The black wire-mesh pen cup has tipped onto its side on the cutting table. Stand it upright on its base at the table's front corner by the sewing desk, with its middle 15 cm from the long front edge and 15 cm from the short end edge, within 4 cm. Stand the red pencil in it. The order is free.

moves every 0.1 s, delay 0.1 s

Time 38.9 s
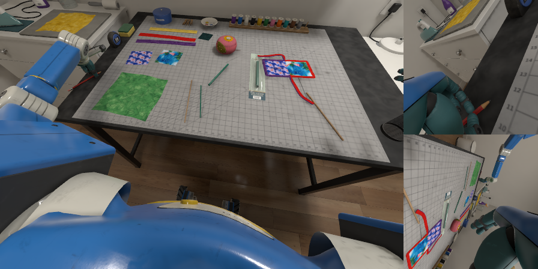C560 R644565333504547588400500504096t515488623i521606624m504606626e631558222 L362623406500600500581500441000t518464606i519447608m506456571e386570307

Li501503498m500500497
Lm500500497
hold
hold
hold
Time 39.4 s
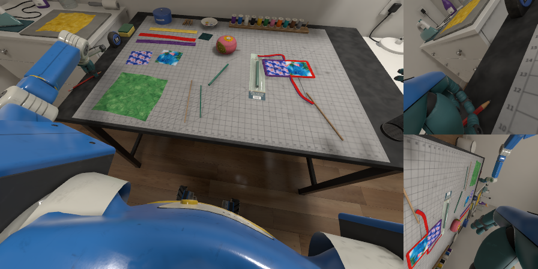C560 R644565333504547588400500504096t515488623i521606624m504606626e631558222 L362623406500600500581500441000t518464606i520448608m506456566e386570307

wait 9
L500490499
L500481499
L502472498502500498500
L506466497504501495500
L510456495507502492500
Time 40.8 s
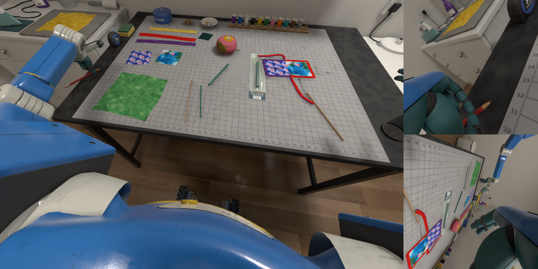C560 R644565333504547588400500504096t515488623i521606624m504606626e631558222 L362617406501600501581499441000t518464606i520448608m506456566e385568306

L514449494510503490500
L520446492511504489500
L525449491511504488500
L531455491511504487500e486489481
L535464490512505487500
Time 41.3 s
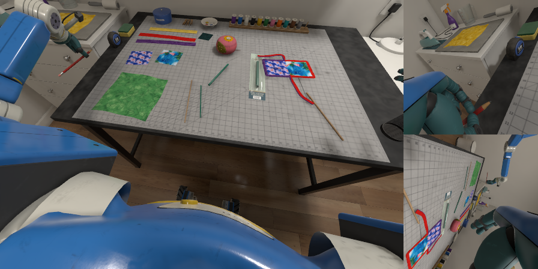C560 R644565333504547588400500504096t515488623i521606624m504606626e631558222 L372592404518597517577496436000t518464606i520448608m506456566e376561297

L539471489512505486500
L542475488513505485500
L546479487514505485500
L549482487513505485500
L551482487513505485500
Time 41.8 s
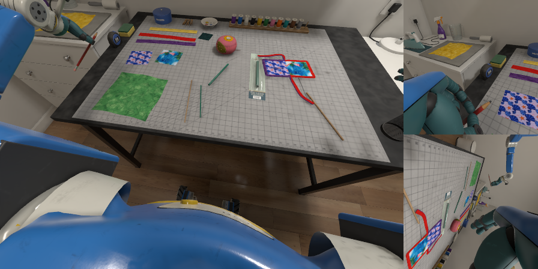C560 R644564333503547588400500504096t515488623i521606624m504606626e631558222 L394577399543583535570494429000t518464606i520448608m506456566e371562287

L552483487513505485500
L553484486514505485500
L552483486514505485500
L552483487514505485500
L553483487513505485500
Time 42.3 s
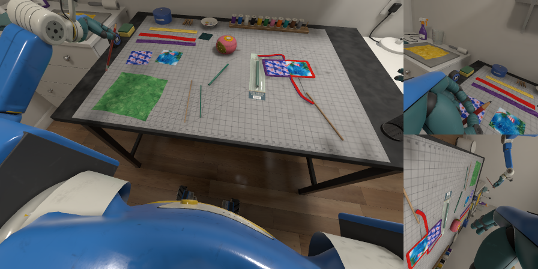C560 R644564333504547588400500504096t515488623i521606624m504606626e631558222 L421568393565559548562495422000t518464606i520448608m506456566e373576282

L551485488513504486500e518529504
L548485489512504487500e520528505
L537488491510504490500
L524492493507503493500
L514495496504502496500
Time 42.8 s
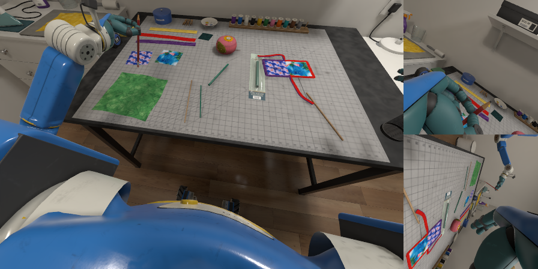C560 R644565333504547588400500504096t515488623i521606624m504606626e631558222 L446560388579532552555499417000t518464606i520448608m506456566e382591284

L508496497502501497500
hold
hold
hold
hold
Lt501497500m500499499
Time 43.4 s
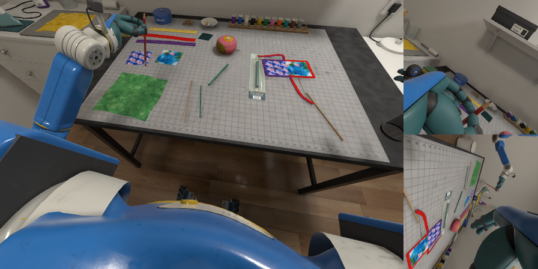C560 R644565333504547588400500504096t515488623i521606624m504606626e631558222 L451558387581526552554499416000t518464606i520448608m506456566e385594285

L499500500
hold
L499499499
hold
hold
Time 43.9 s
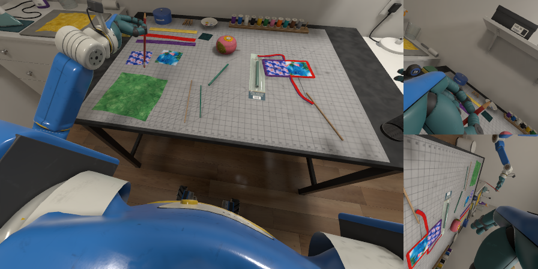C560 R644565333504547588400500504096t515488623i521606624m504606626e631558222 L451559387581526552554499416000t518464607i520448608m506455565e385594285

hold
hold
hold
hold
hold
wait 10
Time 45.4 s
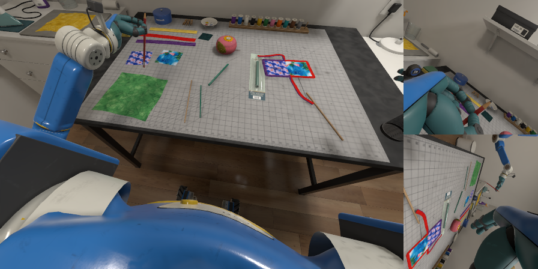C560 R644565333504547588400500504096t515488623i521606624m504606626e631558222 L451559387581526552554499416000t518464607i520448608m506455565e385594285

hold
hold
Lt501497498i500504498
hold
hold
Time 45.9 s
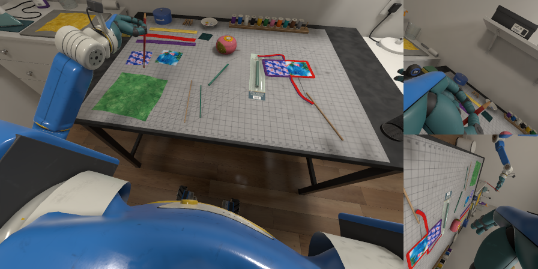C560 R644565333504547588400500504096t515488623i521606624m504606626e631558222 L451559387581526552554499416000t518464607i519448608m506455565e385594285

hold
B500498499
B501492495
B503484490
B504477486
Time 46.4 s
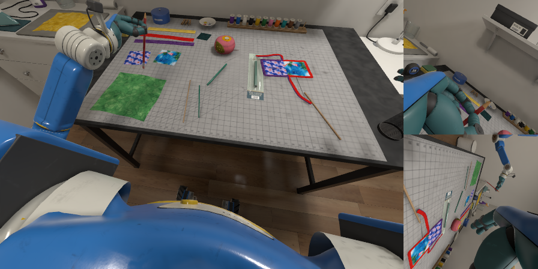C560 R645564333504547588400500504096t515488623i521606624m504606626e631558222 L451559387582526552554499416000t519464607i519448608m506455565e386594284

B505470482
L505497498 B506463478
B506457474
B507452470
B508447466
